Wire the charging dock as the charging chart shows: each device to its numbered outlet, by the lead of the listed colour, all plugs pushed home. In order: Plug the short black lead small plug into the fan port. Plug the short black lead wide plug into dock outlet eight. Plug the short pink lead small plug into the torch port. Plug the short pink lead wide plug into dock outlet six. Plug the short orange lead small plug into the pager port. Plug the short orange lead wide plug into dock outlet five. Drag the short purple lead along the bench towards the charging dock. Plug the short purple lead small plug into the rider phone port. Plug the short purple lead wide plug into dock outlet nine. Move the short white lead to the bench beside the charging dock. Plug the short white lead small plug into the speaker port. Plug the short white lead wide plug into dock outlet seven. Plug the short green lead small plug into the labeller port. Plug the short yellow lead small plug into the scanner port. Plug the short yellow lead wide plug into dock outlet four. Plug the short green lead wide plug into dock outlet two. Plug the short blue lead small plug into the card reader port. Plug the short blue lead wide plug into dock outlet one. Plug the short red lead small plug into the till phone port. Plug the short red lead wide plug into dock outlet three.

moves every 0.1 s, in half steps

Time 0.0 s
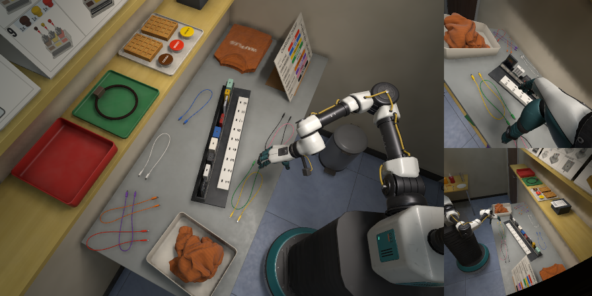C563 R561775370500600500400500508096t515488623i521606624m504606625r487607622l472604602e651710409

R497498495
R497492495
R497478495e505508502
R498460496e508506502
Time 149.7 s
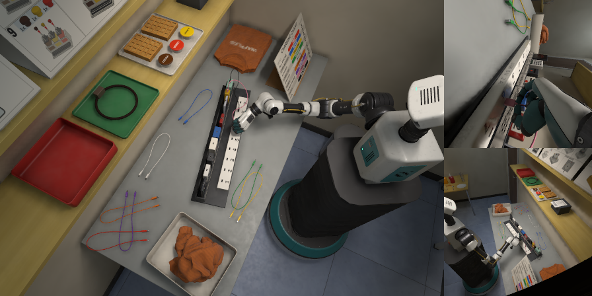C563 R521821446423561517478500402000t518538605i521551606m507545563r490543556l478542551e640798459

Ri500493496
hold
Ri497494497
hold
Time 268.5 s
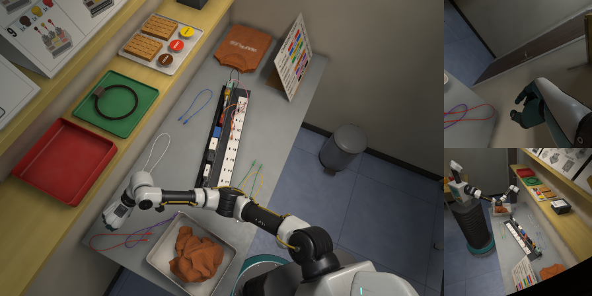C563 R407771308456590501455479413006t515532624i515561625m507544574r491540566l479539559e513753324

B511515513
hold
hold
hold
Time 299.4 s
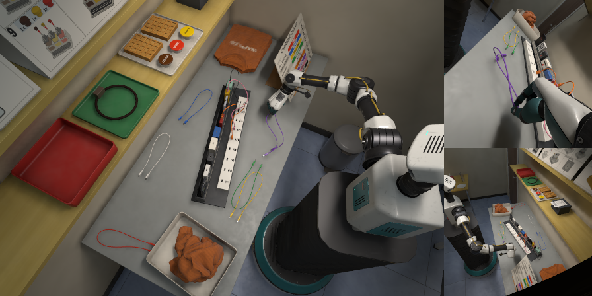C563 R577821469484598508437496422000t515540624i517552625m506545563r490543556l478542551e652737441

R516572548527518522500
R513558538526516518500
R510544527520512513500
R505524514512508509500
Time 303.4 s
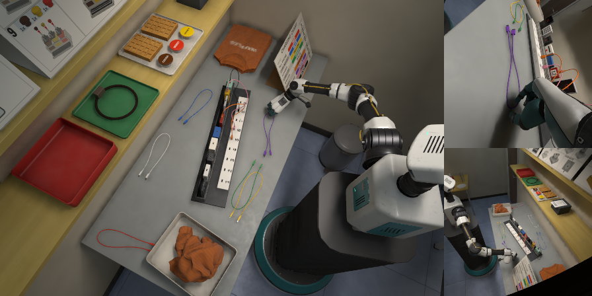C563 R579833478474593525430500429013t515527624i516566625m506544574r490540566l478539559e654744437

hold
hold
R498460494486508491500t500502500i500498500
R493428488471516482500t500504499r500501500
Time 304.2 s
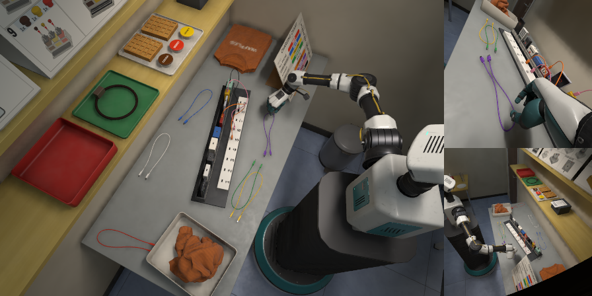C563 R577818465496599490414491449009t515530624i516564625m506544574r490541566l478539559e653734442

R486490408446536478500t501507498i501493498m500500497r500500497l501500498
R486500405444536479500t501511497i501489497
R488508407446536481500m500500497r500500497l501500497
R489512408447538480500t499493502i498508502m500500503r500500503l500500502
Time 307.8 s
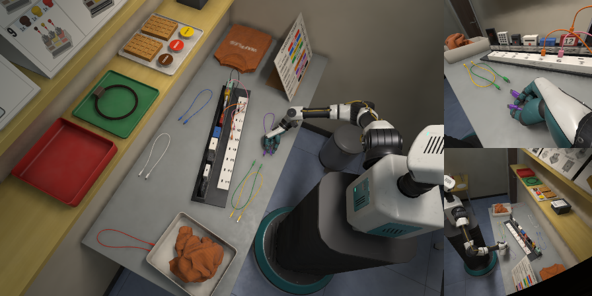C563 R572835418497571430400500504000t516535625i516557626m507544574r490540566l479539560e660759427

Rt499505500i501495500
Rt499506500i501495500
Rt499506498i500495498
Rt499512496i501489496m500500498r500500498l500500498
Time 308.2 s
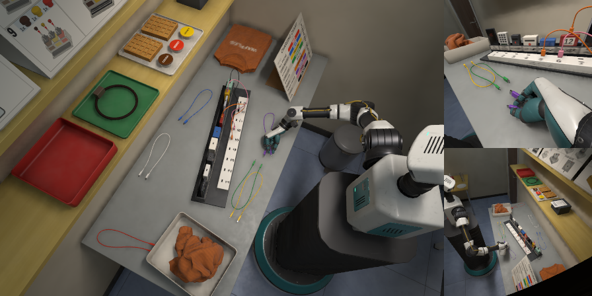C563 R572835418497571430400500504000t516537625i516555626m507544574r490540566l479539560e660759427

Rt500516495i502485495m500500497r500500497l501500497
Rt500514496i502487496m500500497
Rt500515495i502486495m500500497r500500497l501501497
Rm500500497r500500497
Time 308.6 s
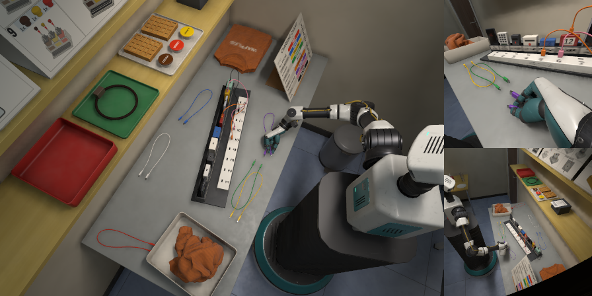C563 R572835418497571430400500504000t516537625i516554626m507544570r490540562l479540556e660759427

Rm500500497l500500498
Rm500500497r500500497l500500498
hold
Rm500500497r500501497l500501498
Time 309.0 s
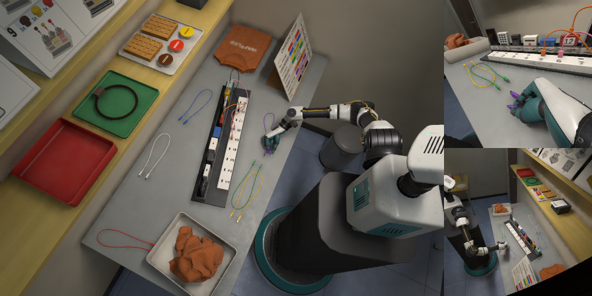C563 R572835418497571430400500504000t516538625i516554626m507544567r491540559l479540554e660759427

hold
Rm500500497l500501498
R496484498502492499500r499501498
R493454498504476495500
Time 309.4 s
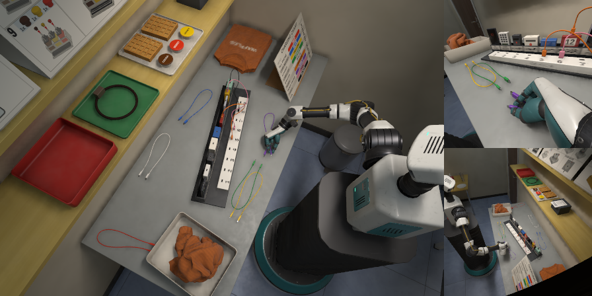C563 R572833418500572430400501500000t515538625i516554626m507544564r490541557l479541552e660759427

R487418500507458492500t500513496i502487496m500501498l500501499
R484390499513444490500t501512496i502489496m500501499r500502499
R484376502518442491500t501513496i502487496
R482368503521442492500t501514495i502486495
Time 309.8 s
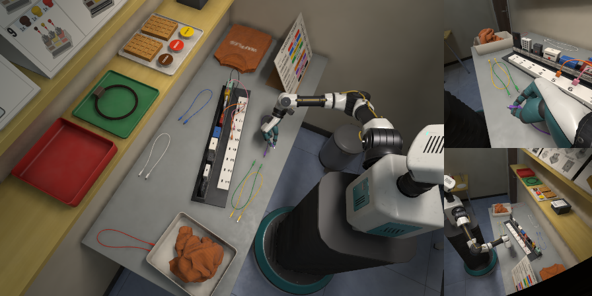C563 R570812419528577443407508465000t515538625i516555626m507545563r490543556l478542551e653751434

R482366506525448494500t501515495
R479364506529454496500
R469376518536466501500t502515495
R452394536543480508500
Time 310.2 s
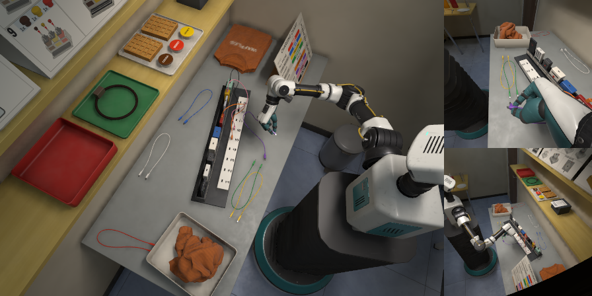C563 R565787423542586471420520444000t514538625i516554626m507545563r490543556l478542551e643745438

R432422556546498515500
R418456571544516522500
R410482580542528526500
R410494583540534527500
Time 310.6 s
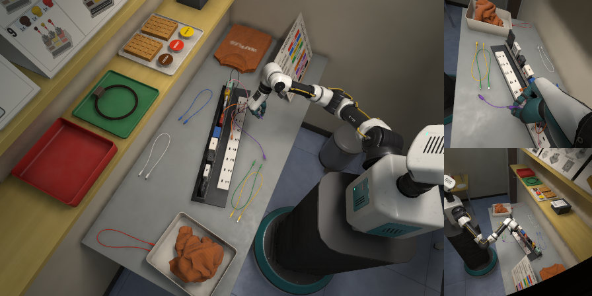C563 R549780439527596495411523460000t514538625i516554626m507545563r490543556l478542551e631751435

R408498581539538528500
R408500584540540530500
R407504582540540530500
R408510581542538529500
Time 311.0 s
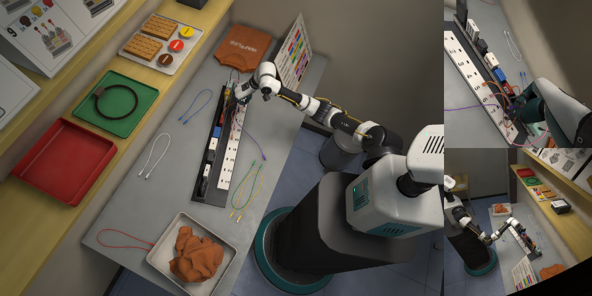C563 R530780457509598515401511490000t514538625i516554626m507545563r490543556l478542551e618759426

R412518576542534526500
R422524569544528522500
R435526556543520518500
R450528543540514513500
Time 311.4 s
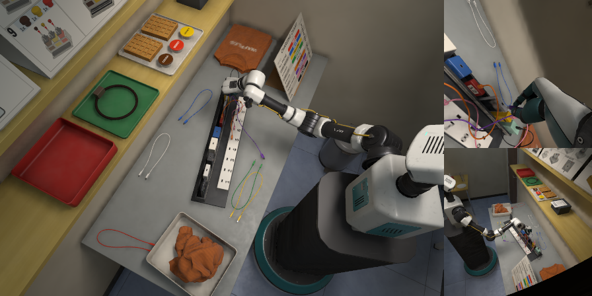C563 R514784471502591540400498509000t514538625i516554626m507545563r490543556l478542551e604764415

R466522525529506508500
R486512511517502502500
R498504501t502513496i502488496
Rt502510497i502492497
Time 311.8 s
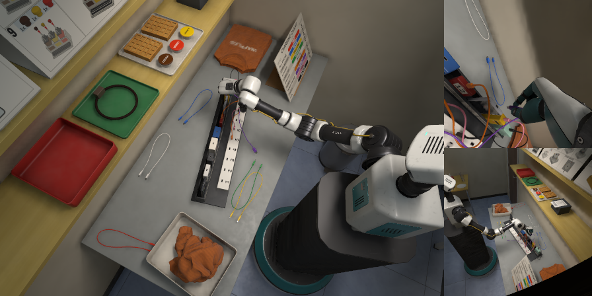C563 R511786474501587549401495511000t515537625i516554626m507545563r490543556l478542551e600765410

R502500496501500502500t502509498i501493498m500500502r500499502l501499501
Rm500499503l501499502
Rr500499503
Ri501491497
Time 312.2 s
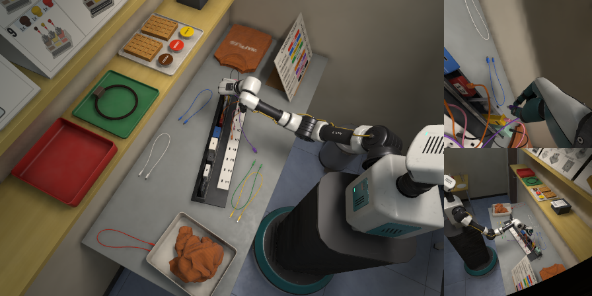C563 R511786474501587549401494511000t515538625i516555627m507544566r490542558l479541553e601766410

hold
hold
hold
R503496498
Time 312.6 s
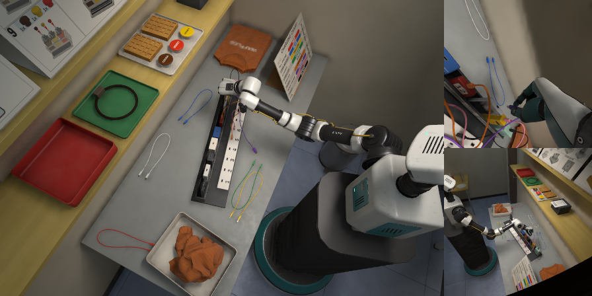C563 R511787474500587549401494511000t515538625i516555626m507544566r490542559l479541553e601766410

R505494496
hold
hold
R502496499
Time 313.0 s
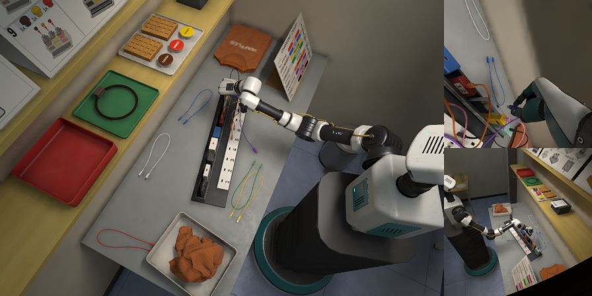C563 R512786474500587549401494511000t515538625i516555626m507544566r490542559l479541553e601766410

hold
R500498497t501511497i502490497m500500501l500500501
R502510493504508505500t501514495i502487495m500500499r500500499l500500499
R504522489506514508500m500501498r500501498
R503528488506514508500t502515495i503485495
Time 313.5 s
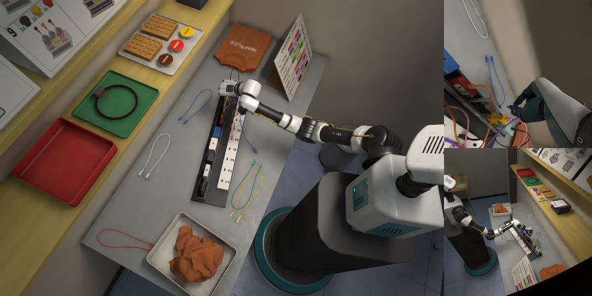C563 R512789473501586551402492516000t515538625i516555626m507544565r490542558l478541552e602768408

R501520492505510506500t502513495i502487495m500501498r500501498l500501499
R501510494l500501499
hold
hold
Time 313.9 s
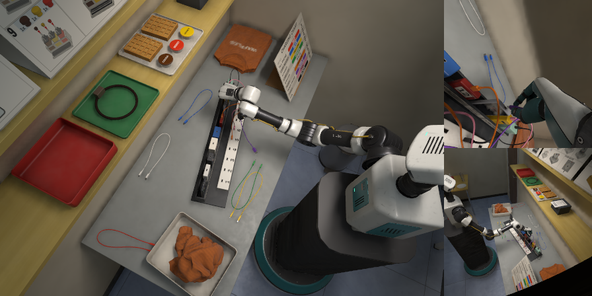C563 R512792472501585552403488520000t515538625i516554626m507545563r490543556l478542551e603770406

hold
R503496498
hold
hold
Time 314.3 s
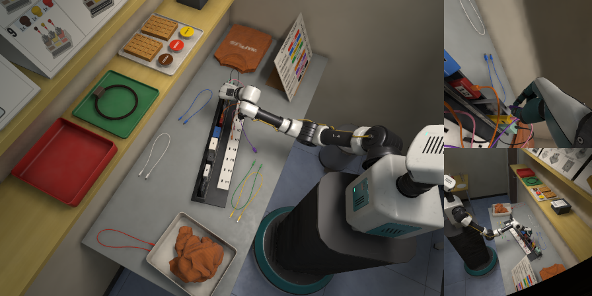C563 R512792472501585552403489520000t515538625i516554626m507545563r490543556l478542551e603770406

hold
hold
hold
R500500500500506500500
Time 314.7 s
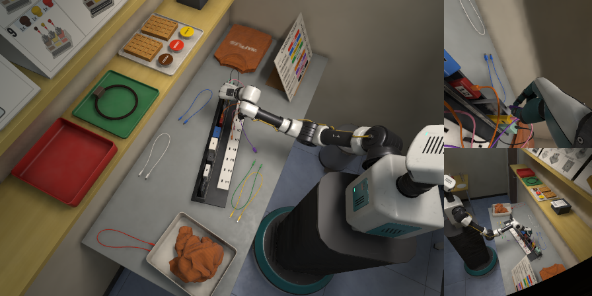C563 R512792472501585552403489520000t515538625i516554626m507545563r490543556l478542551e603770406

R500504500500512503500
R499506498
R500502497
R503500500504502499500
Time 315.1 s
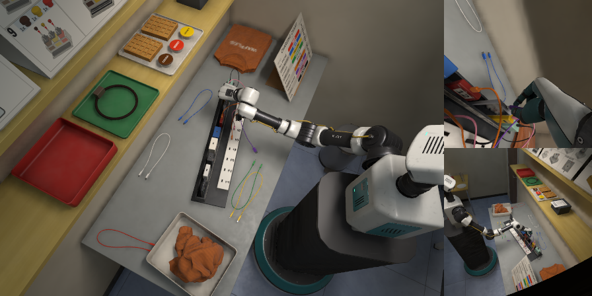C563 R511794473502585552404487525000t515538625i516554626m507545563r490543556l478542551e602770405

R506500501509502498500
R504502495519500496500
R501504492528500494500
R500508487534500492500t502515495i502486495
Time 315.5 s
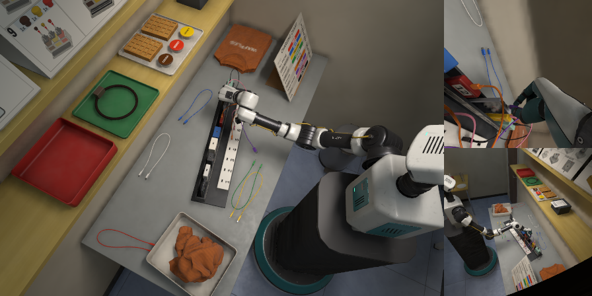C563 R512794473505579561404487524000t515538625i516555626m507545563r490543556l478542551e602772402

R499510486532500493500t503517494i503484494
R502508489522500496500t503519493i503482493
Rt504521492i504479491
R503502500502500499500t504523491i504477490
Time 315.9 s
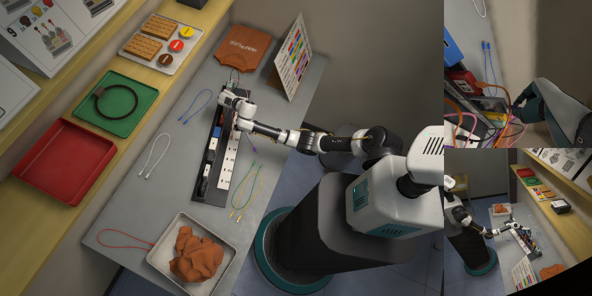C563 R512795472507568573403486522000t514539624i516555626m507545563r490543556l478542551e602775398

R502502499t505525490i505474489
hold
hold
hold
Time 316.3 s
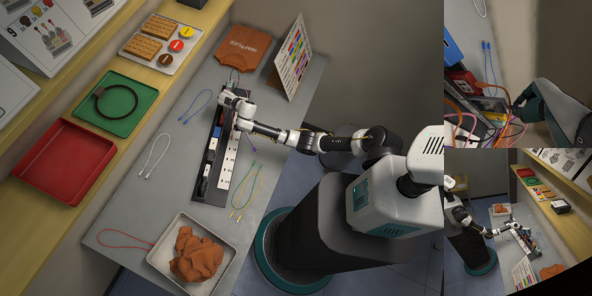C563 R511795472507568573403486522000t514539625i516555626m507545563r490543556l478542551e602775398

R503502498506504498500
R502504496514510499500
R501510492523510500500
R503514490527508502500
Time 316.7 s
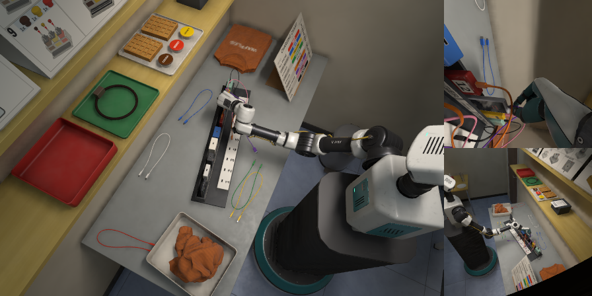C563 R511795471510561578404484525000t514539625i516555626m507545563r490543556l478542551e601776395

R504516492522504503500
R505514496512504503500
R506508505486502505500
R508504511464500509500t504525490i505473488
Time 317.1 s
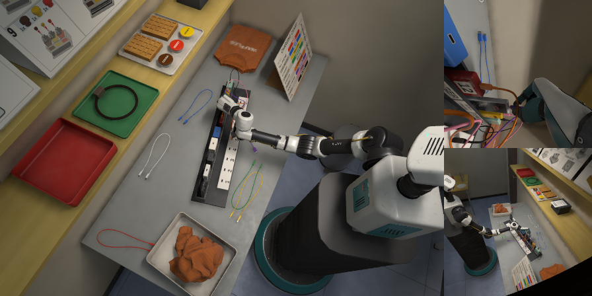C563 R511796470510555583406480526000t513540624i516555627m507545563r490543556l478542551e602777394

R508502514463500510500
R507506510478500507500
R504508499503502500500
R504512495520504497500
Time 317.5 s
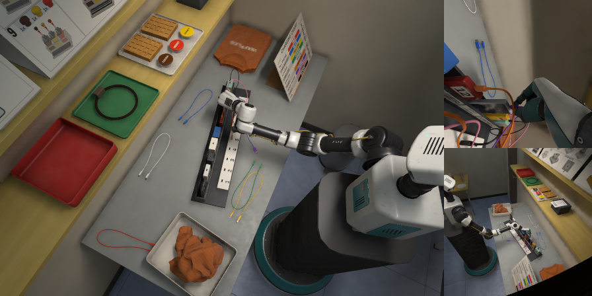C563 R512796472507567574407478528000t512540624i516555627m507545563r490543556l478542551e602776396

R502514493518504497500
R505512496507502500500
hold
R506508501498502501500
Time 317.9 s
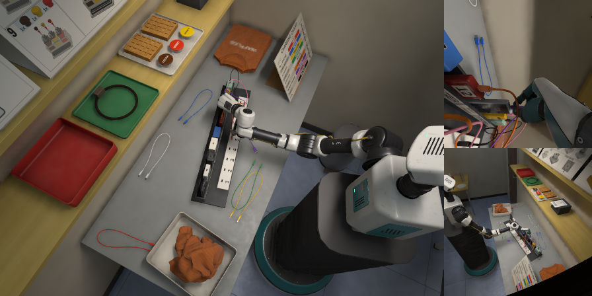C563 R512797471508561579407476528000t511541624i516556627m507545563r490543556l478542551e603777395

R506508501
hold
hold
hold
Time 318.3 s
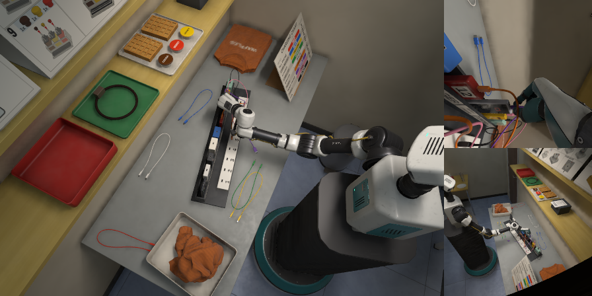C563 R512797471508561579407475528000t511541624i516556627m507545563r490543556l478542551e603777395

Rt507523490
hold
R506506501
R506502501
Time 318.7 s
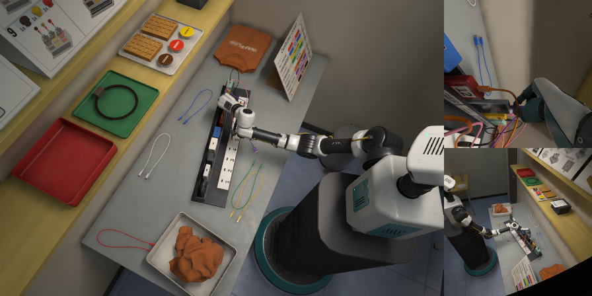C563 R512797471508561579407475528000t511541624i516556627m507545563r490543556l478542551e603777395

R506500501
R506498501499500498500
R504496499
hold
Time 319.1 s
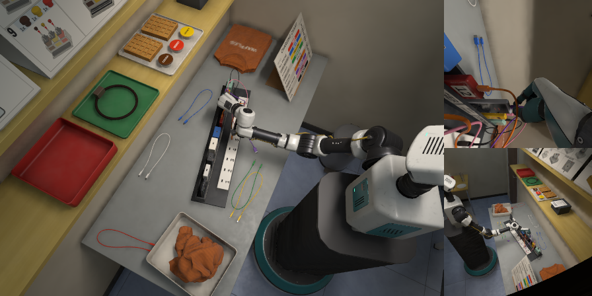C563 R512796471508561579407476528000t512541624i516556627m507545563r490543556l478542551e603777395

R504498499
hold
hold
hold
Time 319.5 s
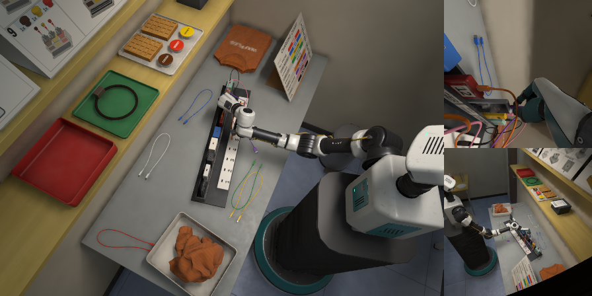C563 R512796471508561578407476528000t512541624i516556627m507545563r490543556l478542551e603777395

hold
hold
hold
hold
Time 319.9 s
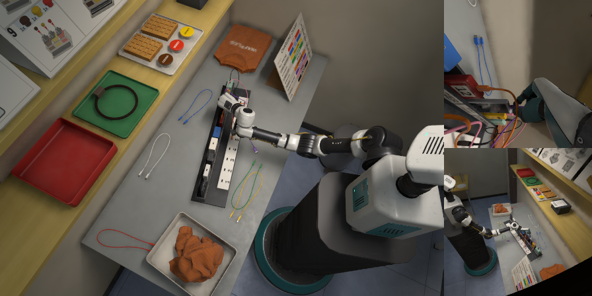C563 R512796471508561578407476528000t512541624i516556627m507545563r490543556l478542551e603777395

hold
hold
Rt503513495i502484494
Rt500501500i500498500
